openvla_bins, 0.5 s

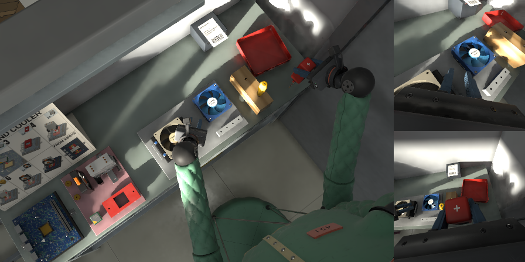R 352 -217 1103, -51 -38 77, 74 -65 16, 42. L -6 -36 1291, 16 -55 82, 97 22 -4, 26. Base. Camera 2135, 0 -23 -97

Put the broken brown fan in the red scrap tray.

128 128 128 128 128 128 73 51 151 117 115 123 120 82 128 128 128
